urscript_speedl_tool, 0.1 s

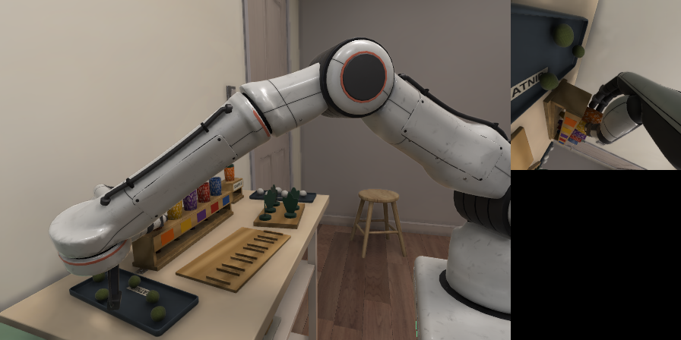R -260 232 653, 36 22 91, -93 0 37, 37, tips 21 36 177, 33 94 179, 9 94 178, -15 61 79, -31 59 72. Base. Camera 1103, -1 19 98, 100 4 0

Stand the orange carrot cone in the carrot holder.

speedl(in_tool([-0.016, -0.005, -0.067, 0.00, 0.25, -0.01]), a=5)
rq_move(173)
set_thumb([0.000, -0.036, 0.000])
set_index([0.000, 0.048, -0.005])
set_middle([0.000, 0.034, 0.000])
set_ring([0.002, -0.017, 0.022])
set_little([0.002, -0.010, 0.025])
set_base([0.000, 0.000, 0.00])
